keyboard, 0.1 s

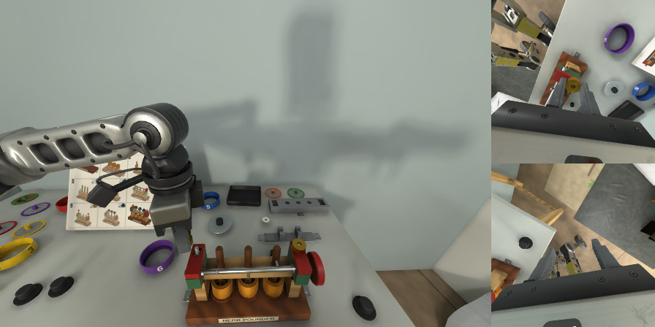R 419 326 85, 0 100 0, 73 0 -69, 69. L -116 262 217, 0 100 0, -29 0 96, 27. Base. Camera 477, 0 44 90, 100 0 0

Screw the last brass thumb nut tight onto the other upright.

L> d5 f2 w2 x27
